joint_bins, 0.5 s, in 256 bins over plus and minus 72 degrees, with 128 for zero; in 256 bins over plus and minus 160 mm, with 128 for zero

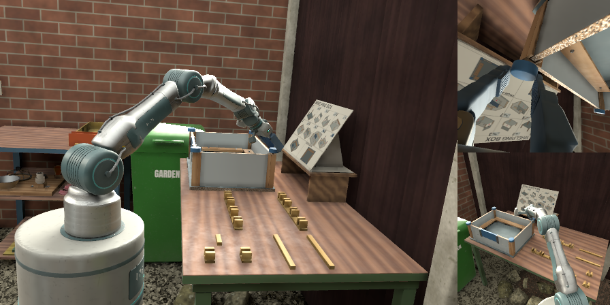R joints -55 51 59 -26 27 34, 578 693 961, 56 45 -69, -63 77 -1, 42. Torso joints 81. Base. Camera 422 -987 1312, -2 97 -23, 100 4 7

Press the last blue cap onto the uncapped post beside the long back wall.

128 129 129 126 126 130 92 128 128 128 128
